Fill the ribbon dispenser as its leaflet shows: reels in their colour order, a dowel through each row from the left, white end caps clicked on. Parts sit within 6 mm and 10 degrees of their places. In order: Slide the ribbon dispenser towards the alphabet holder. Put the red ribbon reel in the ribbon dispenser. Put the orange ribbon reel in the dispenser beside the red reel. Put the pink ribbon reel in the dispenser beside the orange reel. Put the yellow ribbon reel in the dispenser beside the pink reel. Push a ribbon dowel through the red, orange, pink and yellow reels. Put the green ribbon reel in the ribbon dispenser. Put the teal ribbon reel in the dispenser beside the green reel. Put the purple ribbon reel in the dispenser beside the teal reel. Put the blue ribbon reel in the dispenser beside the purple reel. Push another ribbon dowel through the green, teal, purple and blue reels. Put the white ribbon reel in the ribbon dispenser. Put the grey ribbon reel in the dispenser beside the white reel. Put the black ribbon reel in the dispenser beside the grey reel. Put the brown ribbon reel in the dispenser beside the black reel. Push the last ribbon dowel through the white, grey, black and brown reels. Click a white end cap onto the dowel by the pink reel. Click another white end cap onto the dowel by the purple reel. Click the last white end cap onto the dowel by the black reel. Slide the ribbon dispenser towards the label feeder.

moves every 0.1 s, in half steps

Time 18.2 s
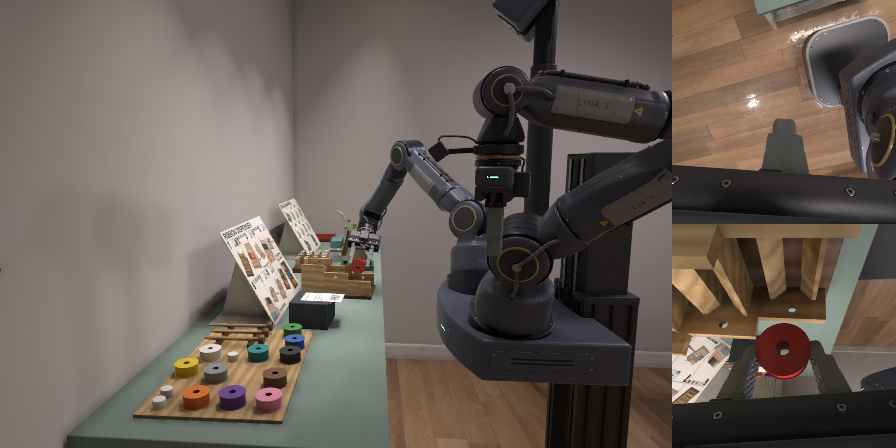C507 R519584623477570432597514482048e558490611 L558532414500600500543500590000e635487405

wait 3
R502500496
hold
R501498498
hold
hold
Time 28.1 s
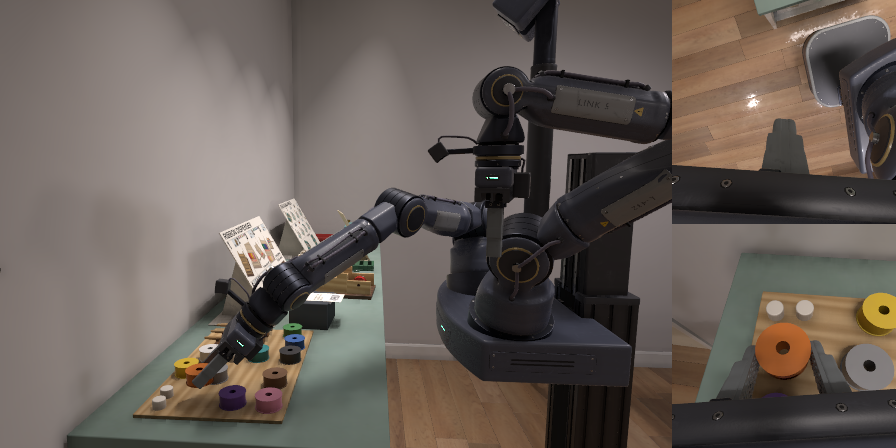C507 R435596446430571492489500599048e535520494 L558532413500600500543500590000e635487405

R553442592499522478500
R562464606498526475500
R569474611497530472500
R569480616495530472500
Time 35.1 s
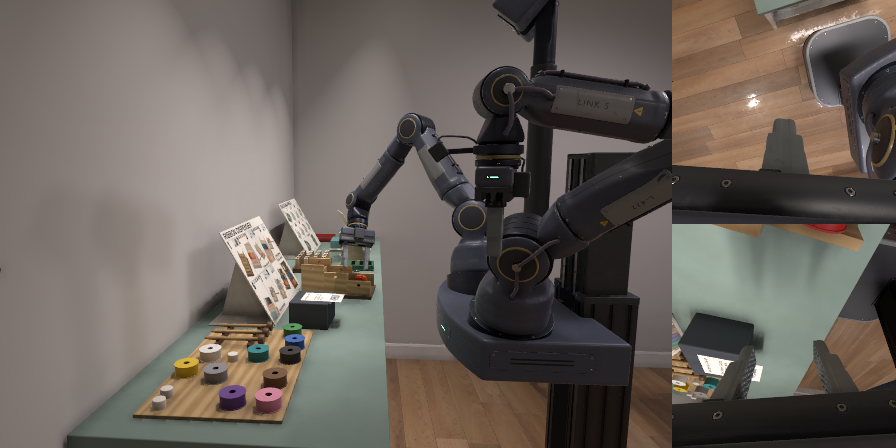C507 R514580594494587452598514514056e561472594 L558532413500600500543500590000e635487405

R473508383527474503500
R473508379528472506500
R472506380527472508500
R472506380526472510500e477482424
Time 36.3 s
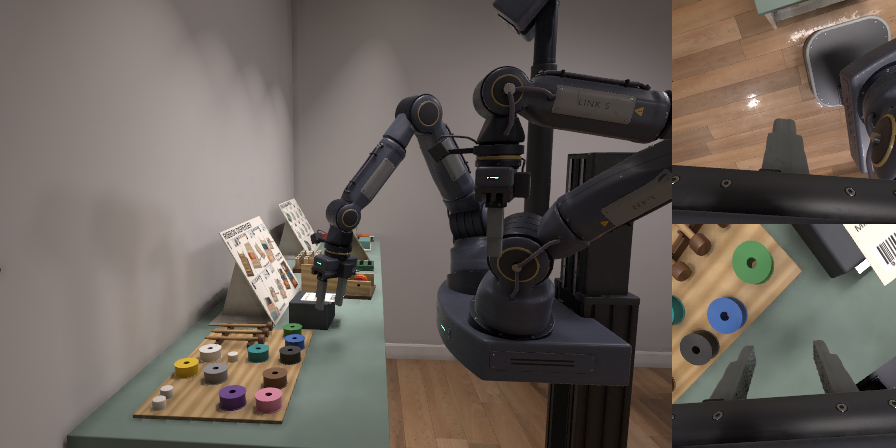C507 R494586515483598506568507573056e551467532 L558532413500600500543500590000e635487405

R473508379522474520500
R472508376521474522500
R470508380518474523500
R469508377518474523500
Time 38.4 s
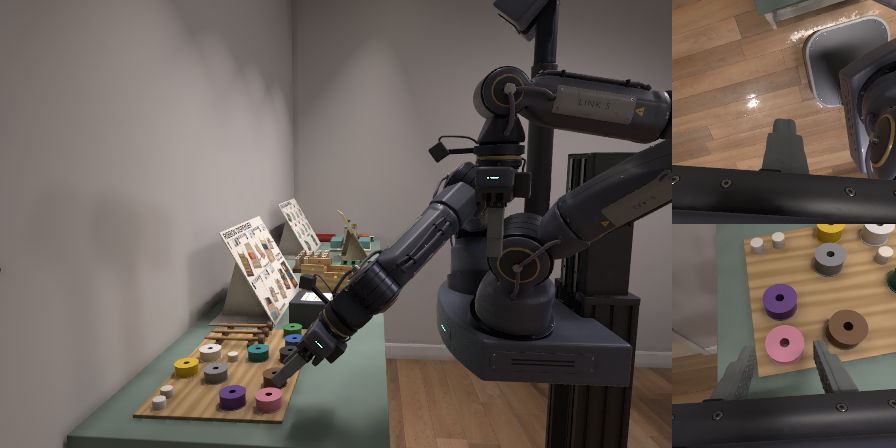C507 R474591440431571513519500598056e568511476 L558532413500600500543500590000e635487405

hold
hold
R497512503
R489526504
R484538506
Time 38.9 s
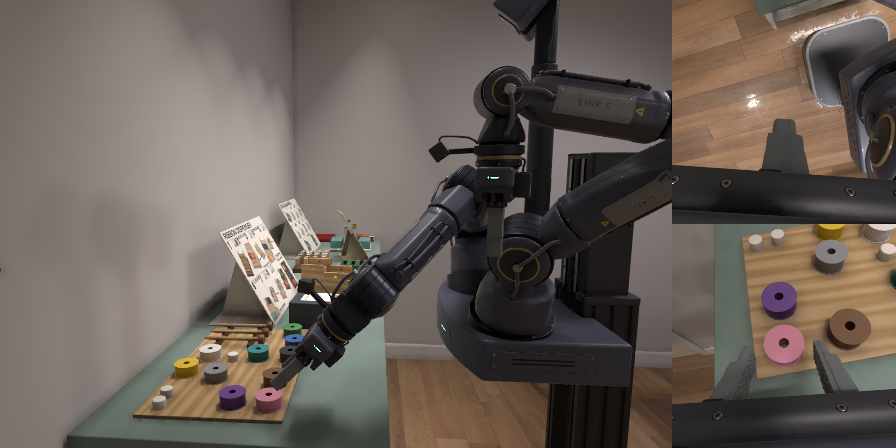C507 R474593441431571513519500598056e566513476 L558532413500600500543500590000e635487405

R483542503
R485536504500498500500
R488528503
R490524502
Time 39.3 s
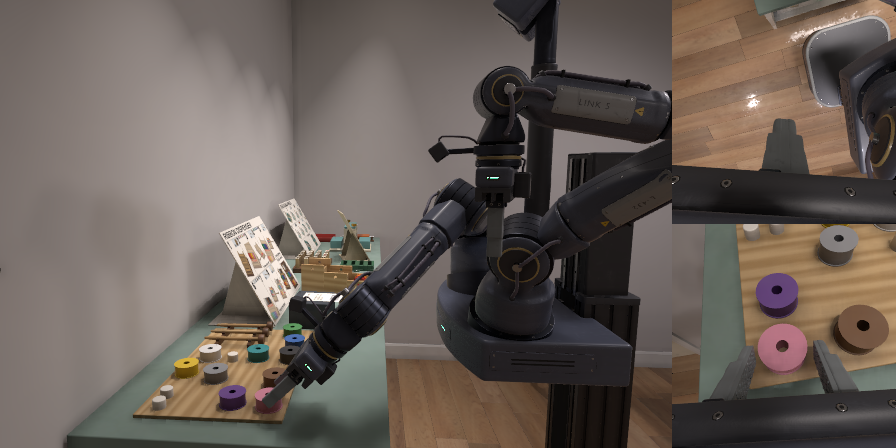C507 R470602441431571513518500598056e563520475 L558532413500600500543500590000e635487405

R492522503
R496512505
R499502502
hold
R502498501500500500460
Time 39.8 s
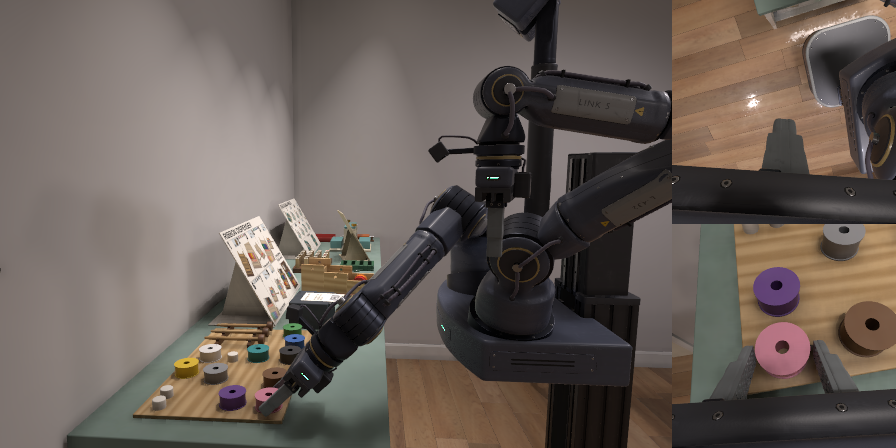C507 R468606442431571513518500598056e561522475 L558532413500600500543500590000e635487405

R502498501500500500460
R499500502500500500460
hold
R501498503499500502460
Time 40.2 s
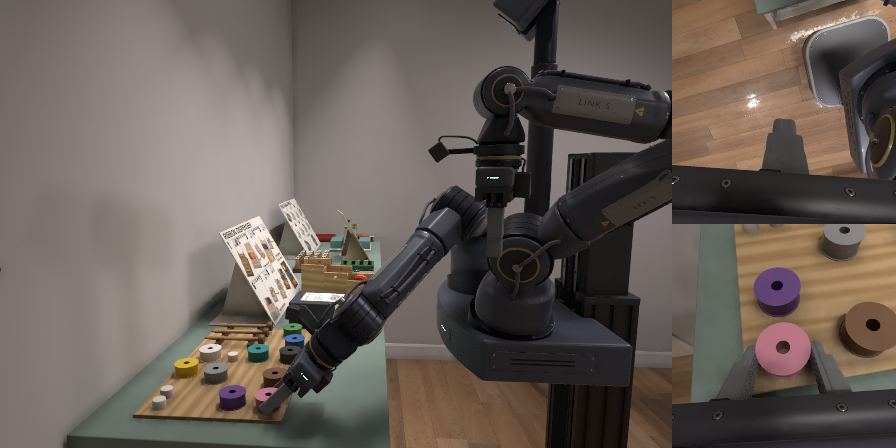C507 R468606442431571513518500598049e561523475 L558532413500600500543500590000e635487405

R501498503499500502490
R502498501500500500490
R502498501500500500490
hold
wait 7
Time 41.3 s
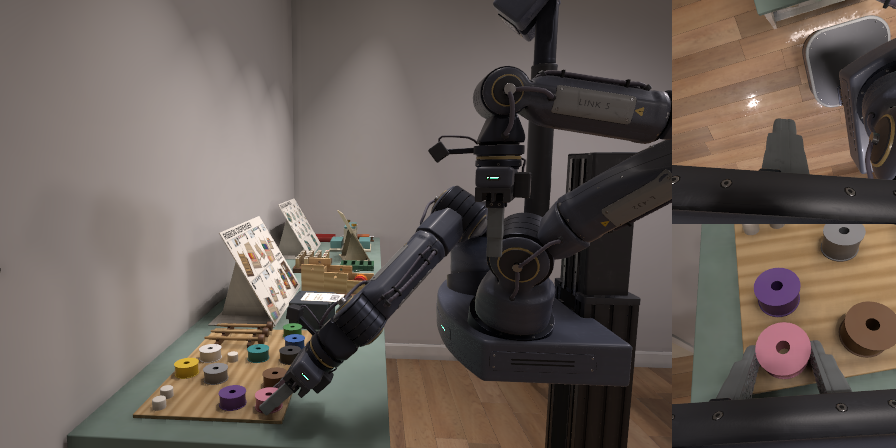C507 R468606441430570513518500598049e562523475 L558532413500600500543500590000e635487405

R502478501
R503454503501500498500
R507430518500498496500
R513418541500494491500
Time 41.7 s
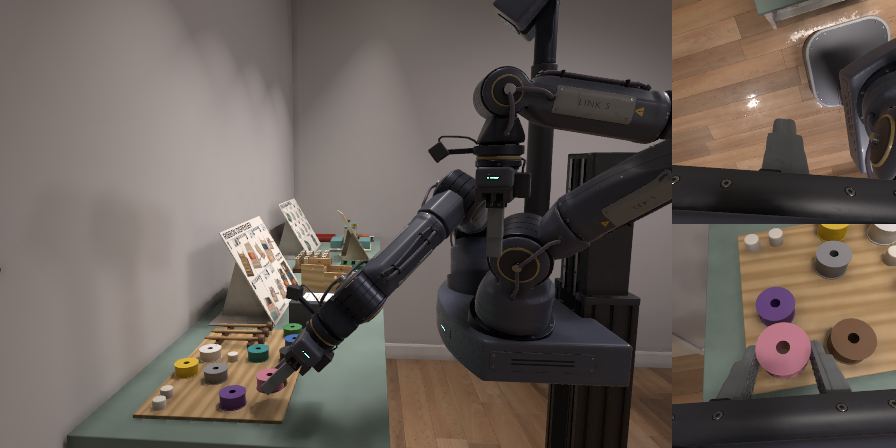C507 R469597443431571512517500598049e563514477 L558532413500600500543500590000e635487405

R527428571500488485500
R539446600500482476500
R545464616501480472500
R546476619503478473500
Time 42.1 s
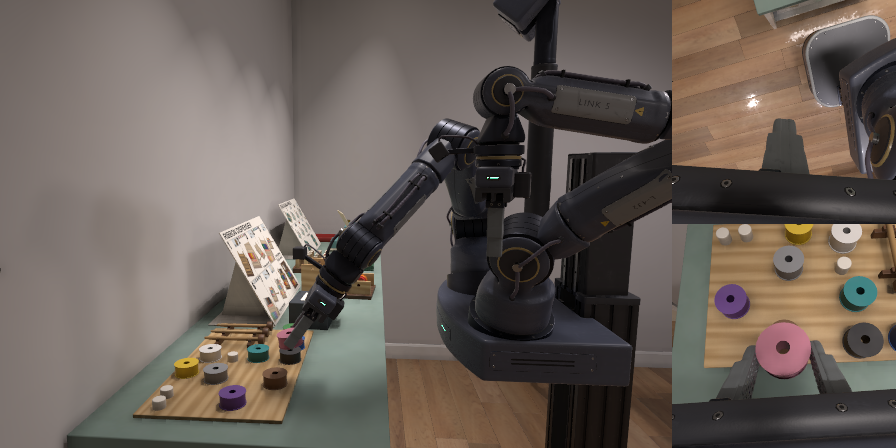C507 R478584465444583503503498600049e563487491 L558532413500600500543500590000e635487405

R548482620503478473500
R548480624506478472500
R546480623508478473500
R545482625509476471500
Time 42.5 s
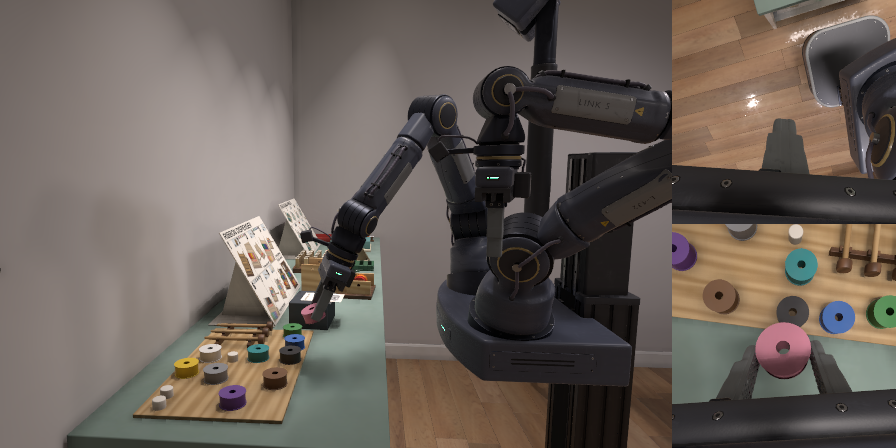C507 R487580488459591499487496599049e556469517 L558532413500600500543500590000e635487405

R545484625510476472500
R541484625511476474500
R541486630512476473500
R539490633515474472500
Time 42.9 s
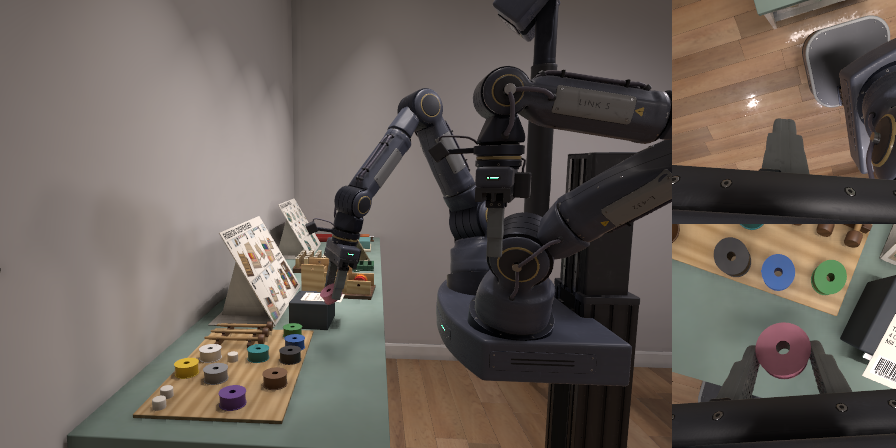C507 R497577515478598500467493594049e554463545 L558532413500600500543500590000e635487405

R537494634516474474500
R536496636518474475500
R536498636519474476500
R532500635521474477500
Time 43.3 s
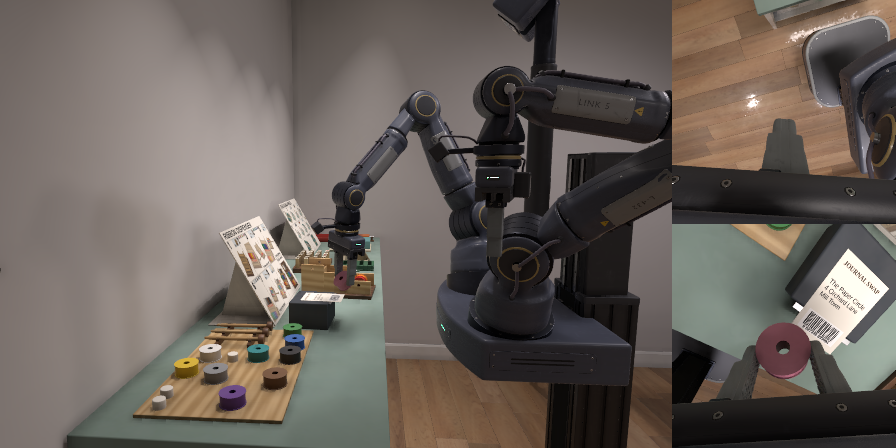C507 R506576547498599511445490583049e557462562 L558532413500600500543500590000e635487405

R531500636521474477500
R530502636523474477500
R528504639525472478500
R525506636526472481500
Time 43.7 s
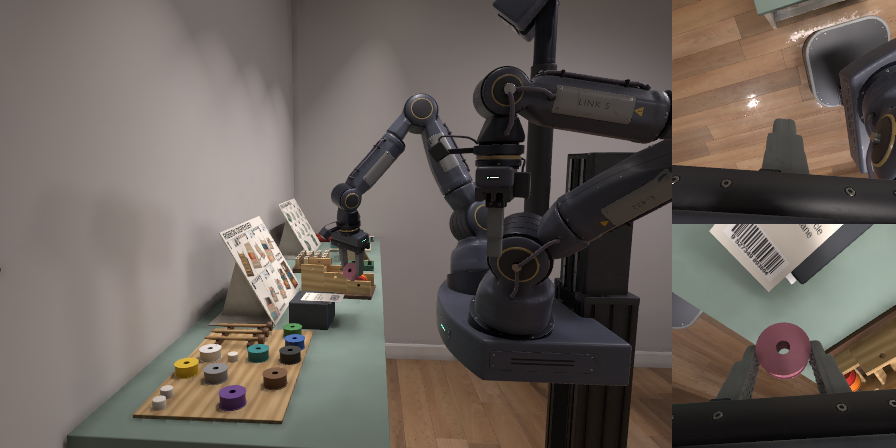C507 R512577576510596528427488568049e558462570 L558532413500600500543500590000e635487405

R526508638527472484500
R524508638527472484500
R523508635528472486500
R522510639530470487500
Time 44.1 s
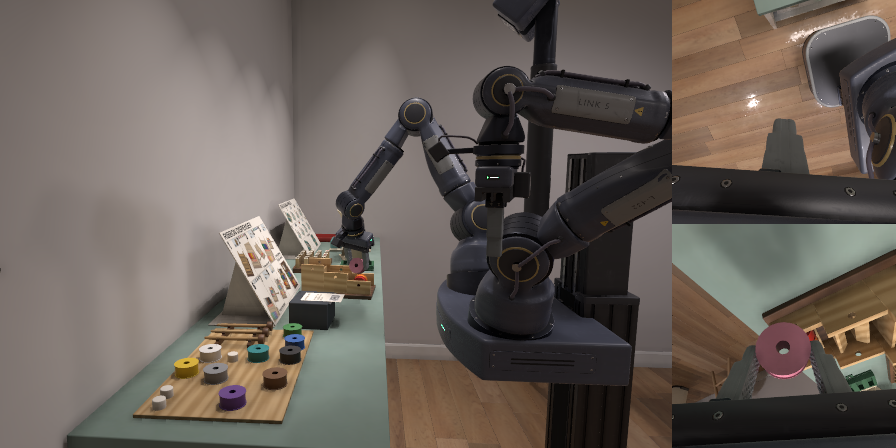C507 R518579606513587548413486548049e557464574 L558532413500600500543500590000e635487405

R521512636529470489500
R519512631528472491500
R516512621526474492500
R514510602522476495500
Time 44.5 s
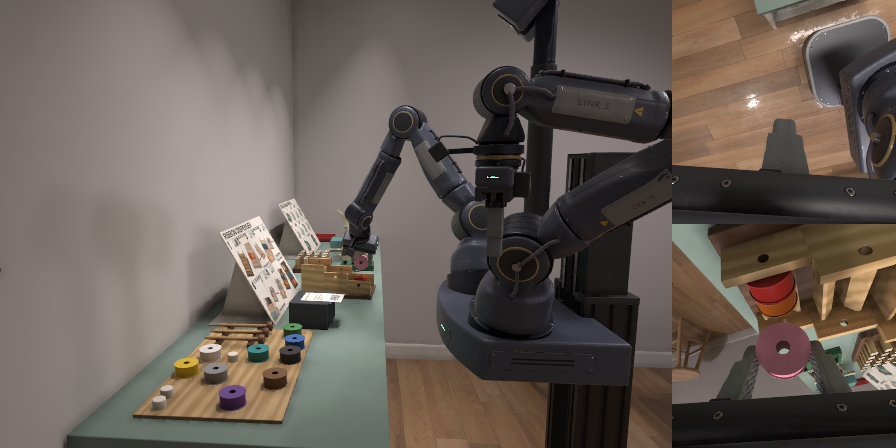C507 R523582633508575566404487526049e552468577 L558532413500600500543500590000e635487405

R510506572517482497500
R506504546512490499500
R501500522
hold
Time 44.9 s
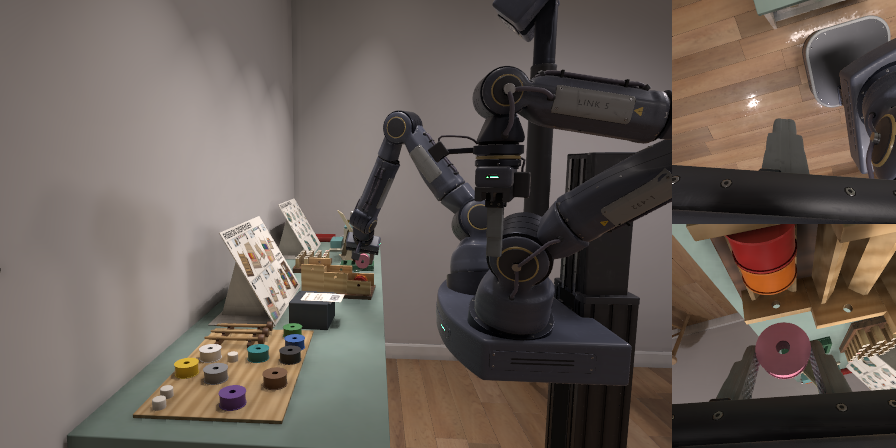C507 R524582641504570571403486519049e548471578 L558532413500600500543500590000e635487405

R500498500502500501500
hold
R502500501
R502502501
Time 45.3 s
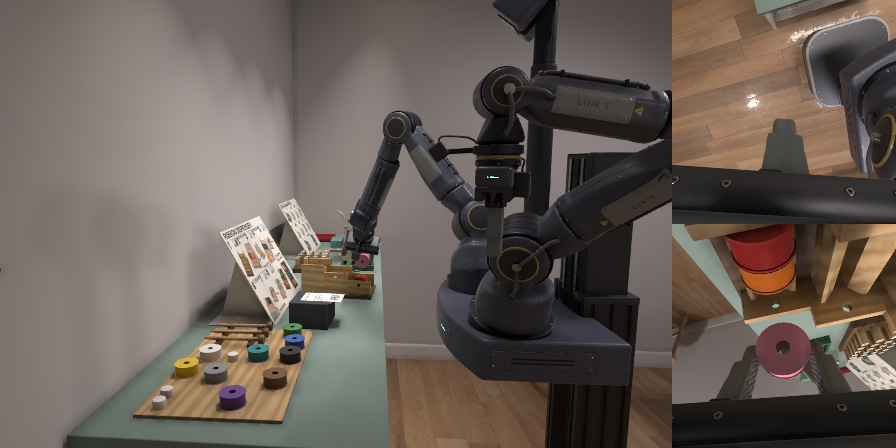C507 R524582641504570571403486519049e548471578 L558532413500600500543500590000e635487405

R500514500
R499528502500498500500
R499540502
R500546500
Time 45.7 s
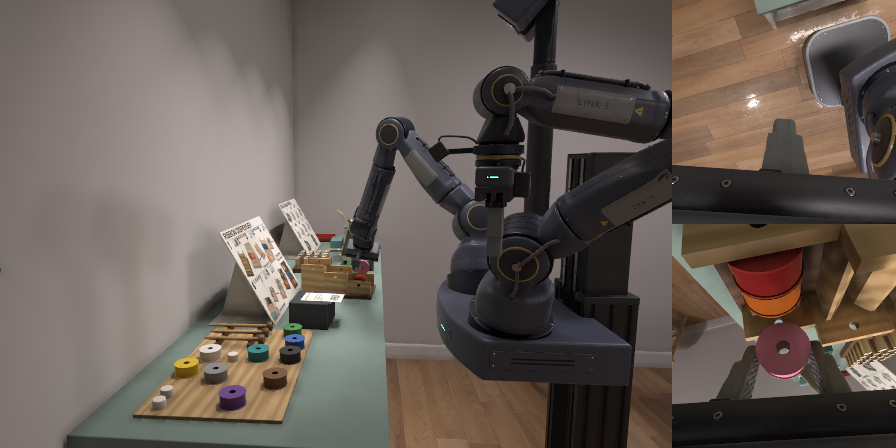C507 R523590642503570571403486518049e543475578 L558532413500600500543500590000e635487405

R500544500
R500542500
R500534500
R501522503499500502510
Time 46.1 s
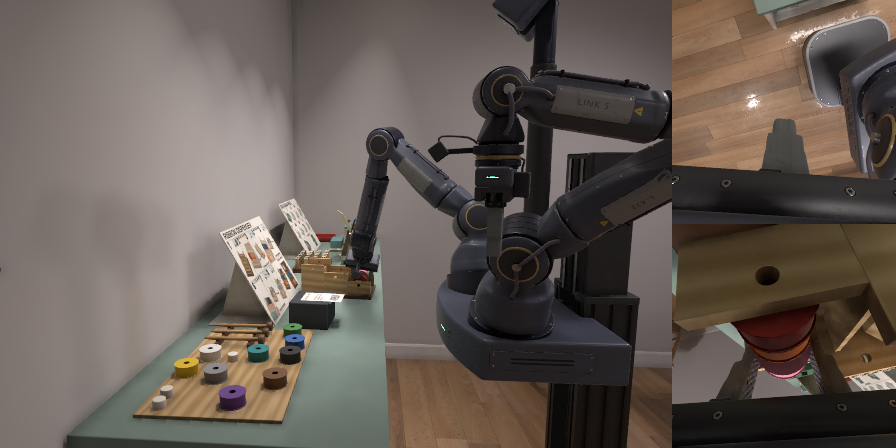C507 R523598642503570571403486518049e536482579 L558532413500600500543500590000e635487405

R501510503499500502507
R502502501500500500500
hold
hold
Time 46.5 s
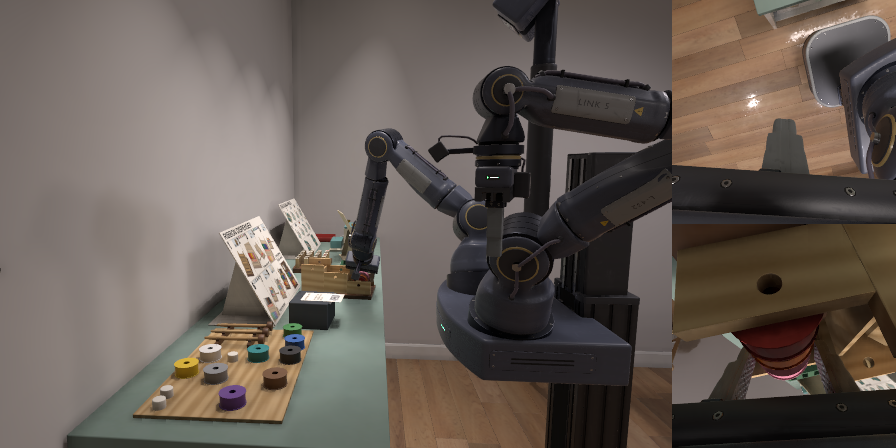C507 R523599642503570571403486518056e535483580 L558532413500600500543500590000e635487405

hold
hold
hold
R503480499
R505456493
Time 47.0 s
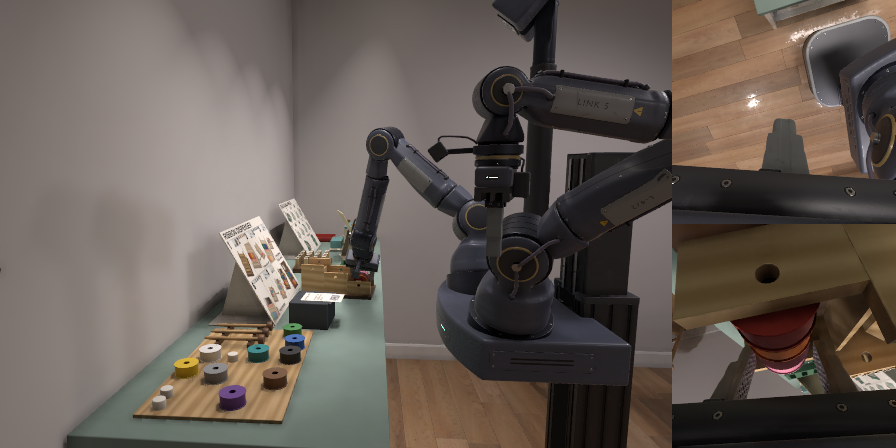C507 R523596642503570571403486518056e536482580 L558532414500600500543500590000e635487405

R506424485499502502500
R501410474497504501500
R479420443488512503500
R457446409478520505500
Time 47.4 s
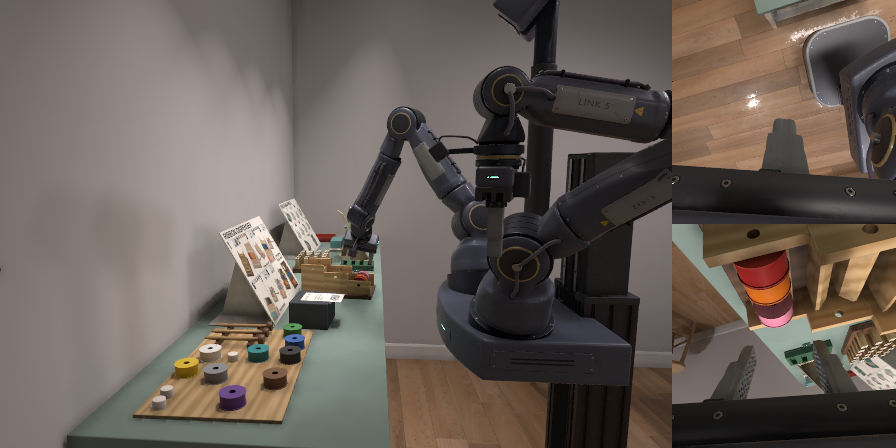C507 R521579632506574567404485525056e551469576 L558532413500600500543500590000e635487405

R441470386472524509500
R436490382469526510500
R431498380468528512500
R432500382468528512500
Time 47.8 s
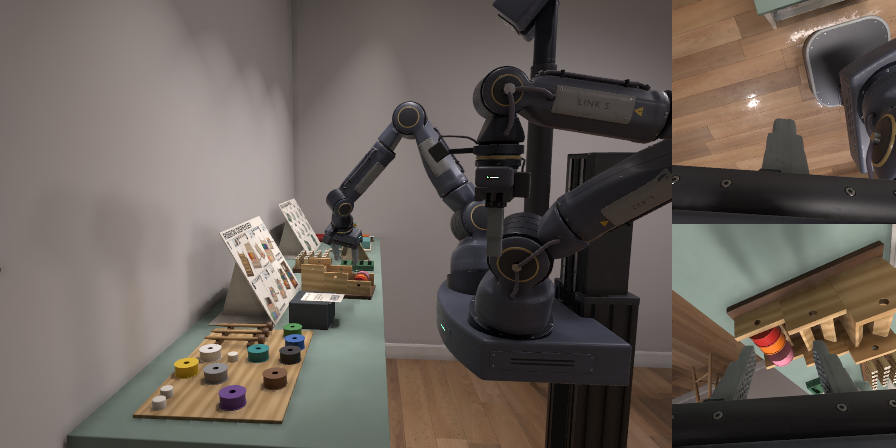C507 R506576607510588547413485546056e553466574 L558532413500600500543500590000e635487405

R431500380469528515500
R430500381471526516500
R429502379470526517500
R433504380472526518500
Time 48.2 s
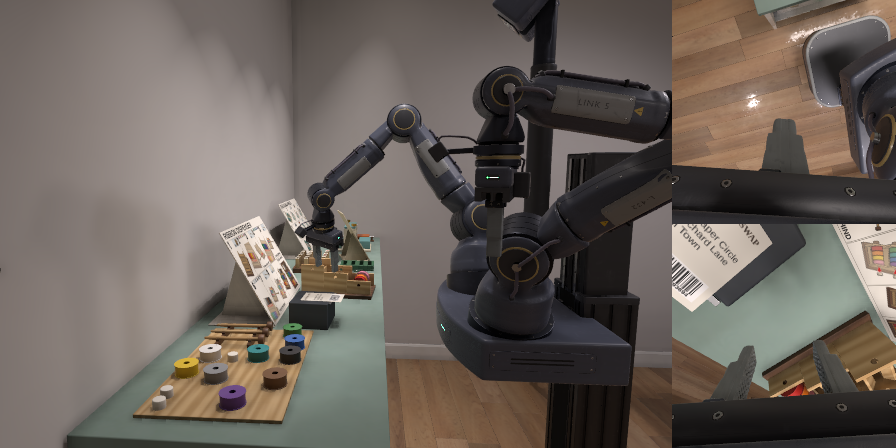C507 R491576582505597526426487566056e548469571 L558532413500600500543500590000e635487405

R432506378473526521500
R429508379473526521500
R430510381474526524500
R430512381476526524500
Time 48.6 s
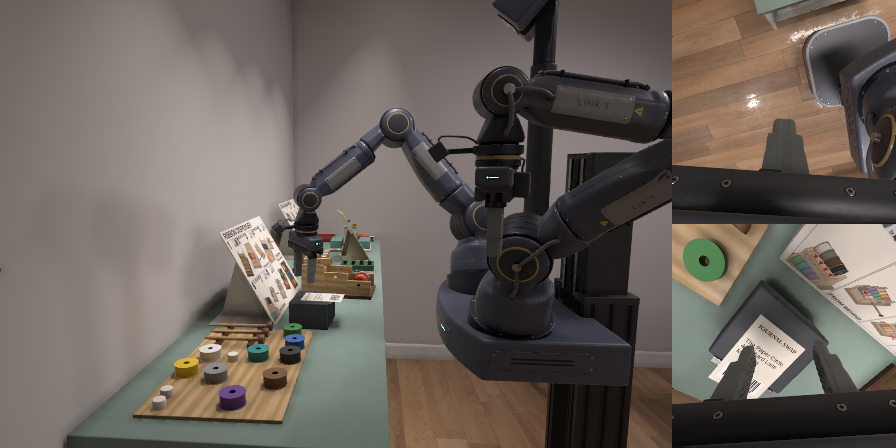C507 R475578555492599507442490581056e541472565 L558532413500600500543500590000e635487405

R433512385478524525500
R434514383480524526500
R432514382479524528500
R432514387481524529500
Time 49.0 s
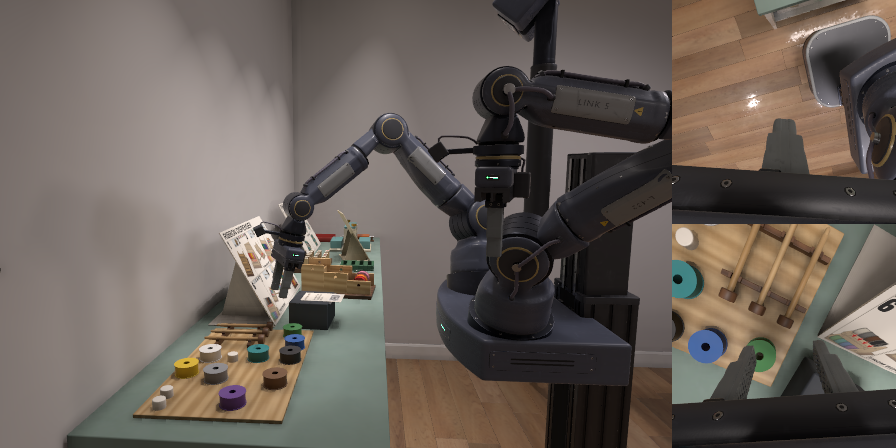C507 R459581530474596496460493591056e535477555 L558532413500600500543500590000e635487405

R431516384483524529500
R433518385485522528500
R434518388487522529500
R434518388488522532500
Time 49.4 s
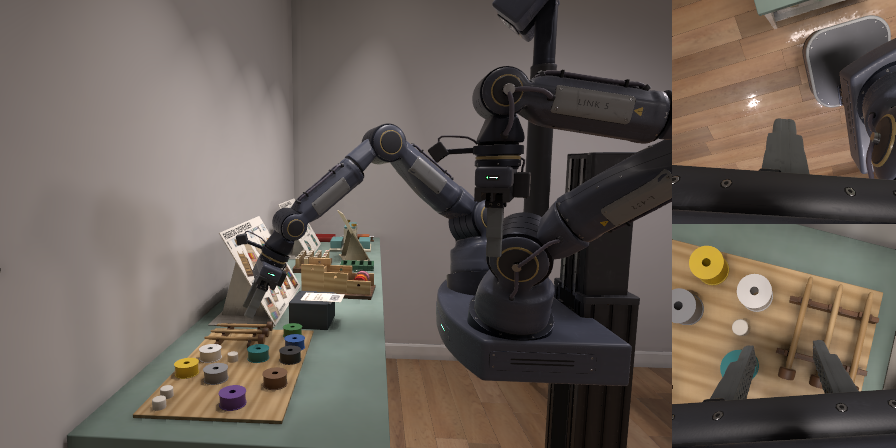C507 R444586505453588492477496597056e530485535 L558532413500600500543500590000e635487405

R435518390490522533500
R434518392491522531500
R441516402493518530500
R451512419495516526500
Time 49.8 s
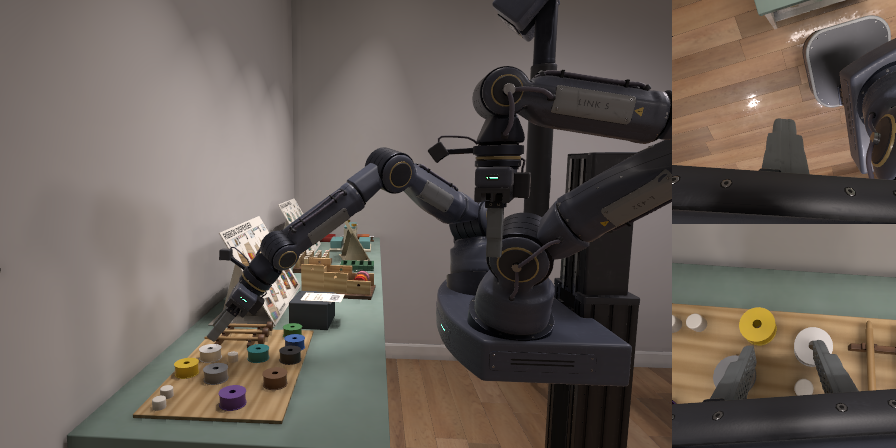C507 R430590483435576496493499600056e531501510 L558532413500600500543500590000e635487405

R464508438496512520500
R478506462499506513500
R489502484501502507500
hold
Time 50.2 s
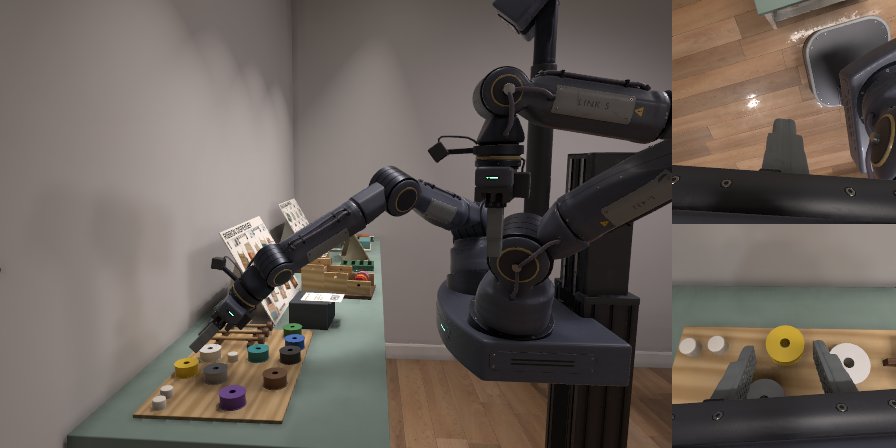C507 R426591475429571499497499600056e532512500 L558532413500600500543500590000e635487405

R501498503
hold
R501500503
R495512502
R488526501497502501500
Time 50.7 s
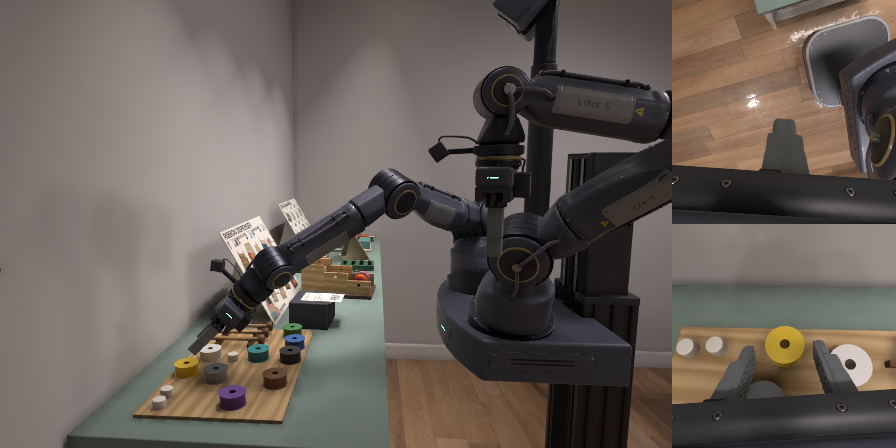C507 R425593475429571499497499600056e532514500 L558532413500600500543500590000e635487405

R487538501
R485540500
R486536502
R488530501
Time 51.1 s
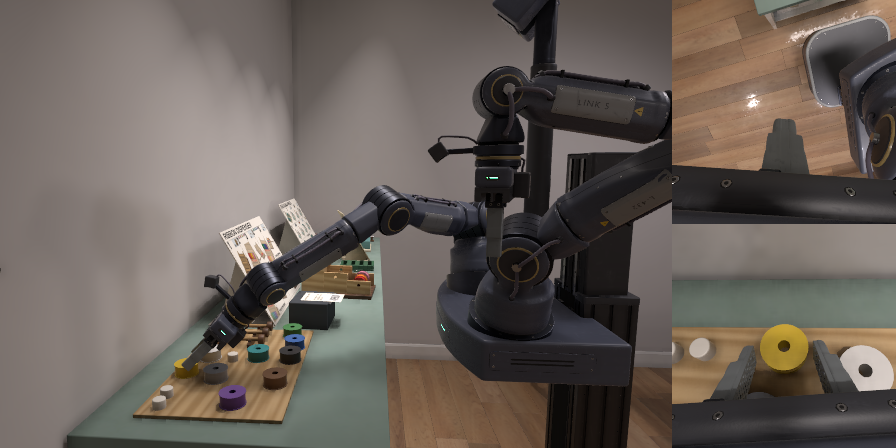C507 R421601475429570499498500600056e528523501 L558532413500600500543500590000e635487405

R490526502
R493520501
R497512501
hold
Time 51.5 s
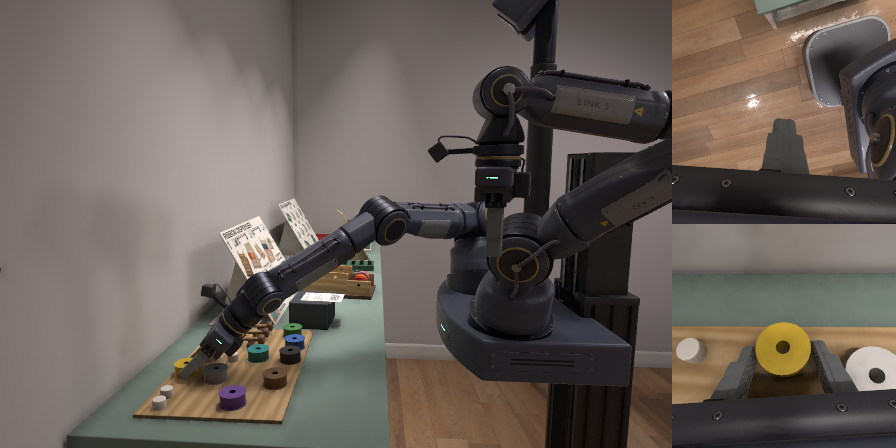C507 R420606475429570498498500600056e527529502 L558532413500600500543500590000e635487405

hold
R501498503500500500460
R501498503500500500460
R501500503500500500460
R502498501500500500460
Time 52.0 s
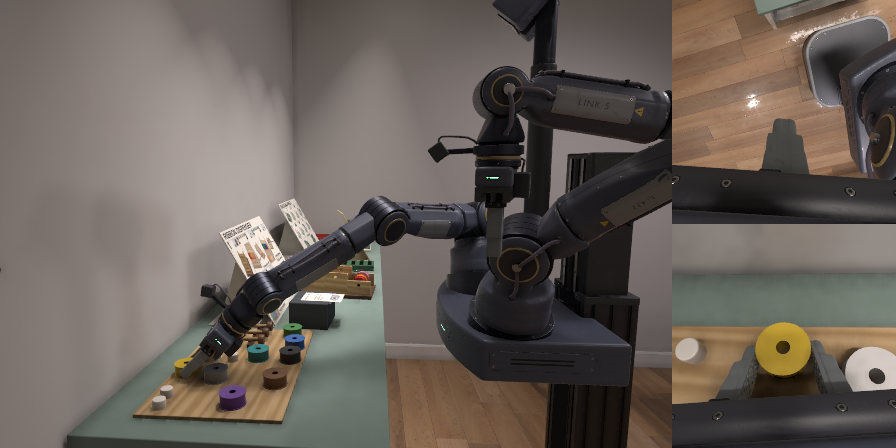C507 R420606475429570499498500600049e527529502 L558532413500600500543500590000e635487405

R502498501500500500490
R502498501500500500490
R502498501500500500490
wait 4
R502478501
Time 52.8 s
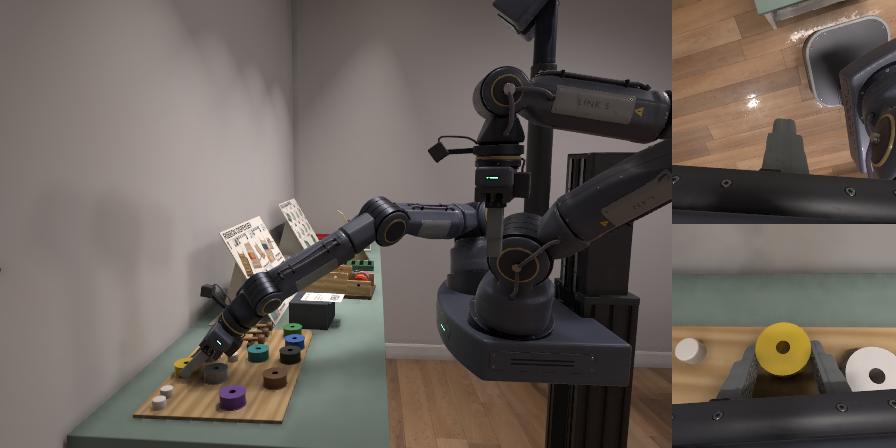C507 R420605475429571499498500600049e527530502 L558532413500600500543500590000e635487405

R503456503498498499500
R513428515499496497500
R529414533500494491500
R552420556503490484500
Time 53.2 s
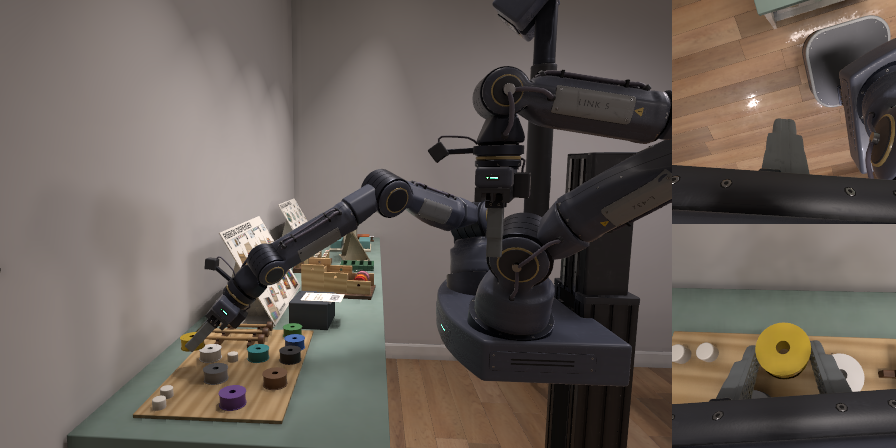C507 R424590480432573496494500600049e528514505 L558532413500600500543500590000e635487405

R573438578505484478500
R587456591505482474500
R589466594508482473500
R590470597510480474500
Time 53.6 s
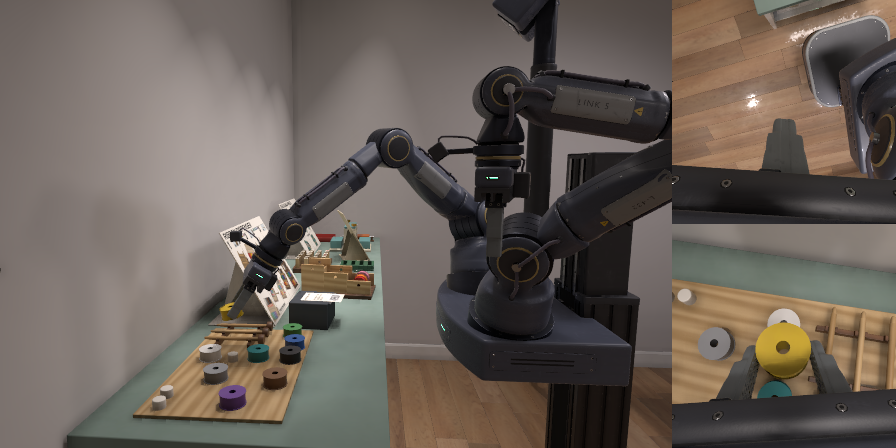C507 R442581498447585492481498598049e532488523 L558532413500600500543500590000e635487405

R592472598510480474500
R592472598510480472500
R592472602512480473500
R591474606514480473500
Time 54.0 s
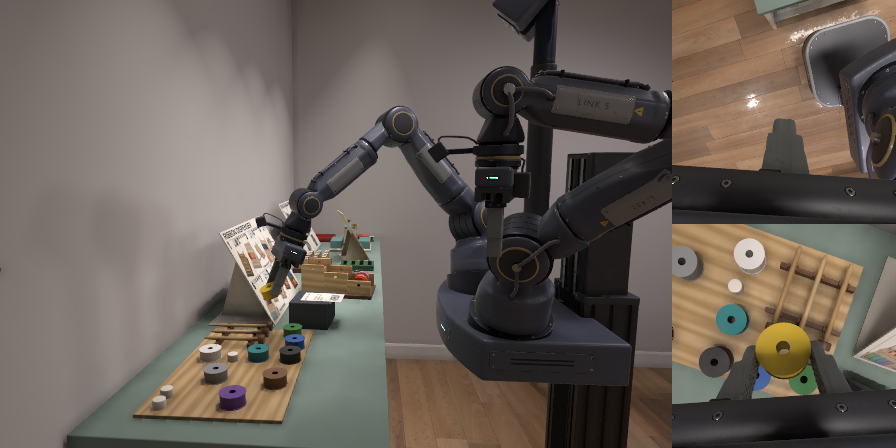C507 R462575519466594492465495594049e539473545 L558532413500600500543500590000e635487405

R587478609517478472500
R582484611517478472500
R580488616518478473500
R578494620520476474500
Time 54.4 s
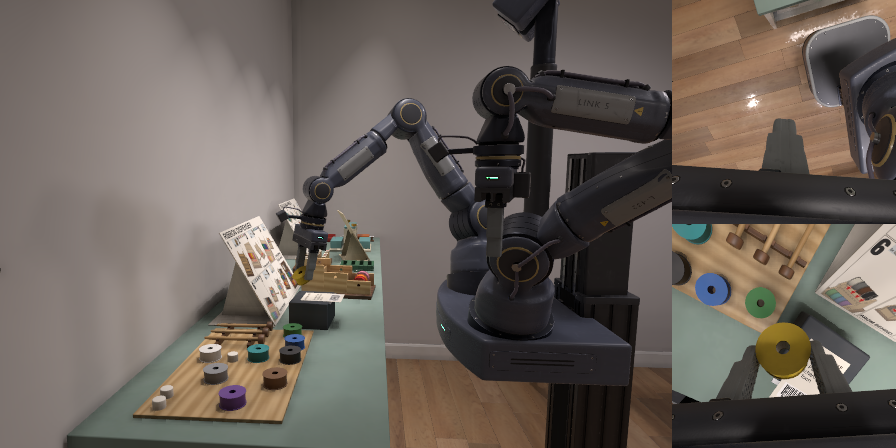C507 R480571542485599500449492586049e548467560 L558532413500600500543500590000e635487405

R575498621523474473500
R573502626525474474500
R570504627526474476500
R565508625528474477500
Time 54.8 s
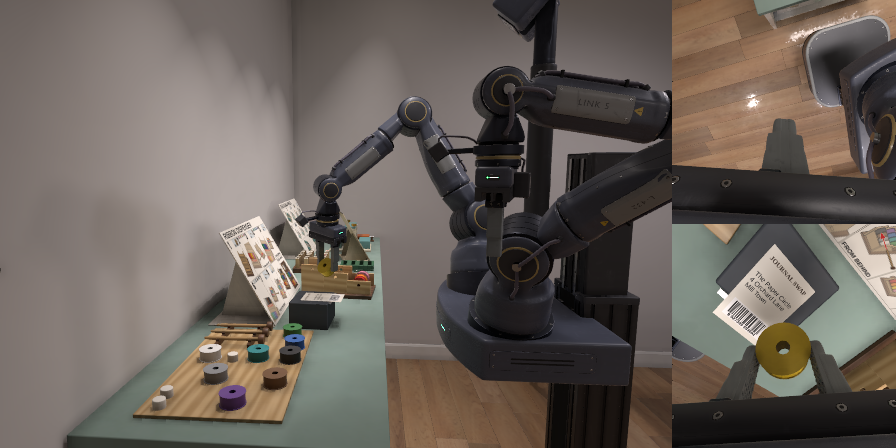C507 R495572569501599516431489572049e554464568 L558532413500600500543500590000e635487405

R561512630529472478500
R557514628530472481500
R556516630532472481500
R554520631534472482500
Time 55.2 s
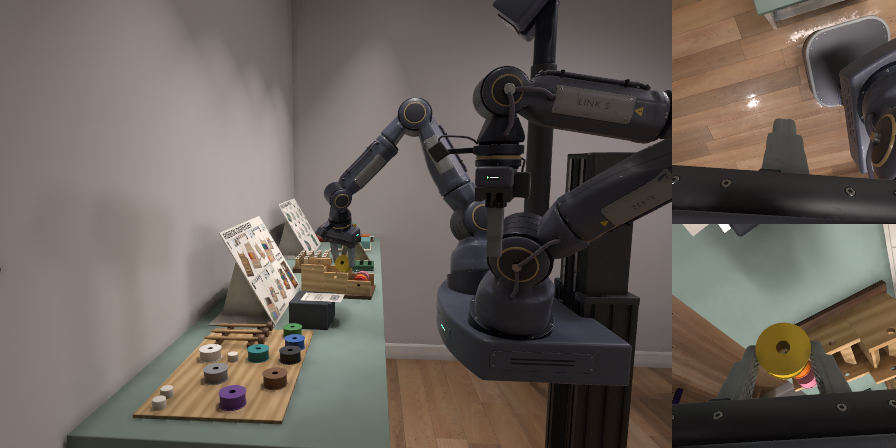C507 R507575596510592539416487552049e556464572 L558532413500600500543500590000e635487405

R550524629533472484500
R546526628532472486500
R543524624533472489500
R537524613530474491500
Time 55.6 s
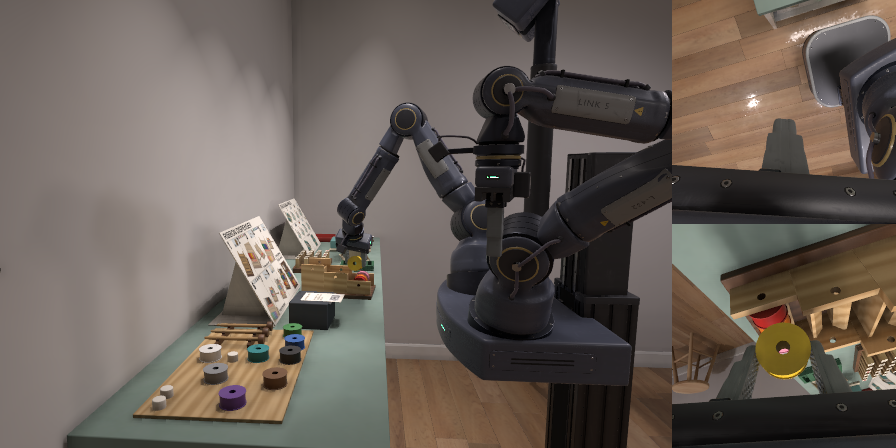C507 R517581623508579561406486530049e552467574 L558532413500600500543500590000e635487405

R532522595525478493500
R524516570519484496500
R514510543512490497500
R507504523507494499500
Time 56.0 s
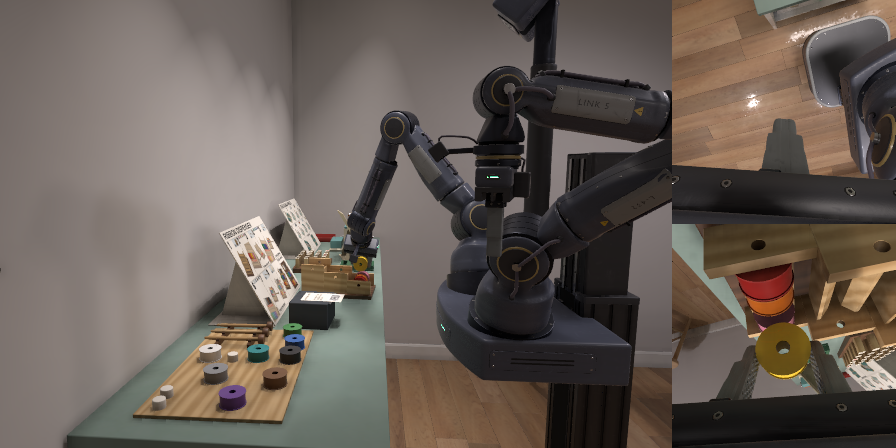C507 R522584636504571570403487518049e546471574 L558532413500600500543500590000e635487405

hold
hold
hold
R501512498
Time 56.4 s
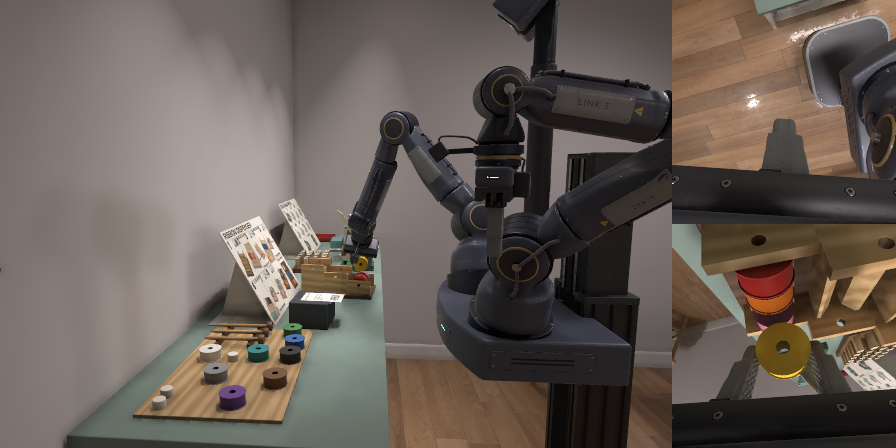C507 R522584636503571571403486518049e545472574 L558532413500600500543500590000e635487405

R503526497502502501500
R503536497
R503540499
R502540501
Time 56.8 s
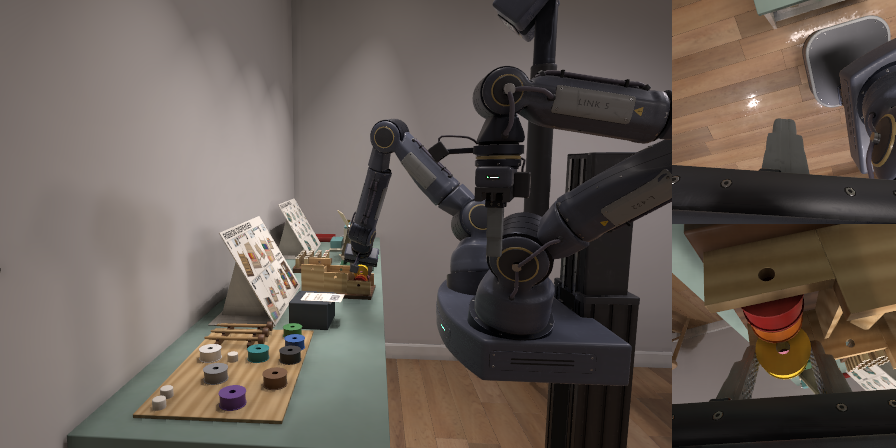C507 R522592636504570571403486519049e539477573 L558532413500600500543500590000e635487405

R500536500e468532494
R501528498
R501520498500500500510
R502510501500500500507
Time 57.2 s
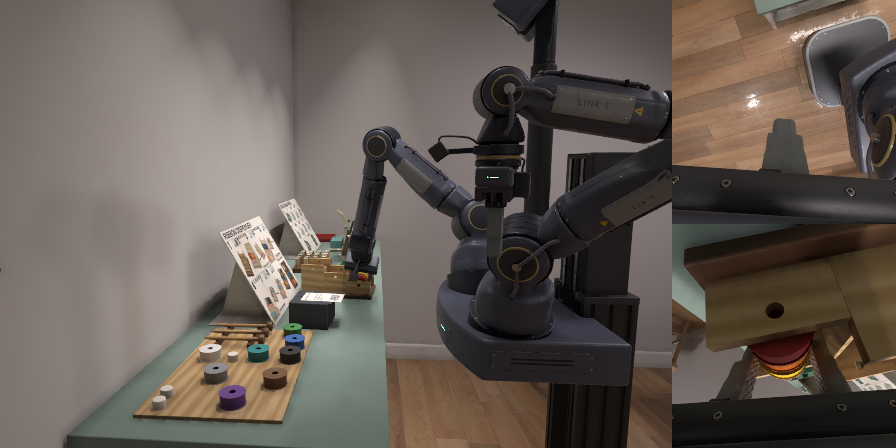C507 R522598636504570571403486519049e533483572 L558532413500600500543500590000e635487405

hold
R502500501
hold
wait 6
R501500498
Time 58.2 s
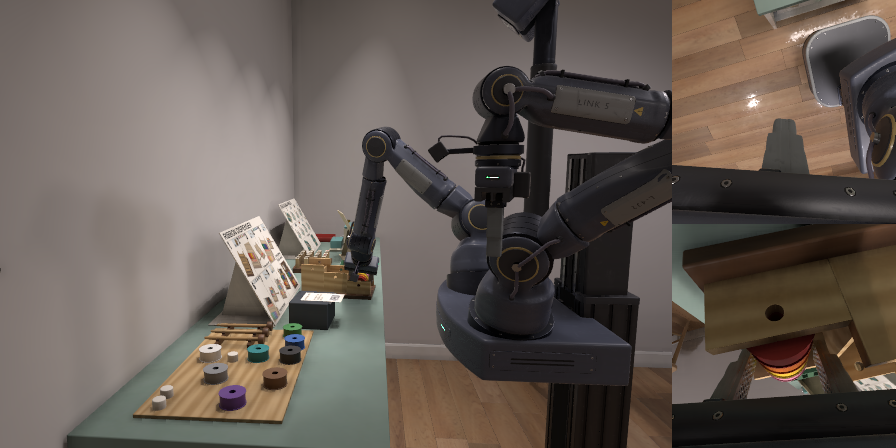C507 R522598636504570571403486519056e533483573 L558532413500600500543500590000e635487405

hold
hold
hold
R505482498
R506460496
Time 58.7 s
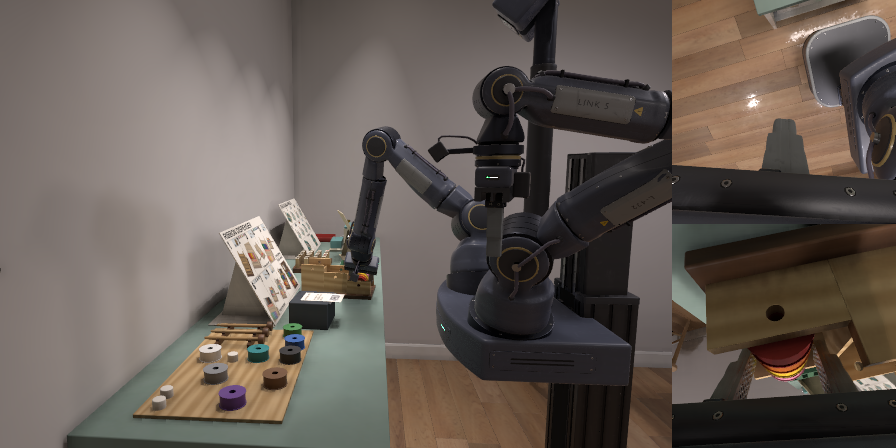C507 R522597635504570571403486519056e534482572 L558532413500600500543500590000e635487405

R507430490499500502500
R504410480499504502476
R492412453492516503500
R478430420483530503500
